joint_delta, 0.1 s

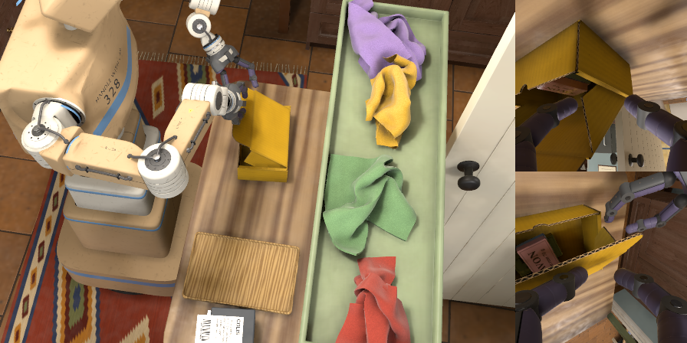R joints 103 18 -94 103 -52 -1 92, 423 22 207, 21 56 -80, 0 82 57, 24, tips 0 -21 146, 0 20 147. L joints 80 45 -99 132 -39 -53 29, 418 135 110, 64 -37 -67, 50 87 -1, 44, tips 0 30 146, 0 -30 146. Torso joints 466. Base. Camera 584 -960 1646, -6 48 -88, 99 14 1

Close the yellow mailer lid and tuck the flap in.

R479485493516508464513501t500500500i500500500 L502610531452569691345526t500512500i500487500 B500500500
